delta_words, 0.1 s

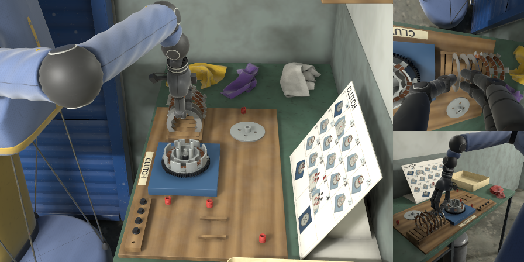R -66 880 1438, 3 95 31, 7 -31 95, 6, tips 0 -15 177, 15 13 178, -15 14 178. Base. Camera 1805, -2 56 83, 100 3 0

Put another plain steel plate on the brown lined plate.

R down 2 away 2 close 6t500504500i500495500m500495500 B500500500
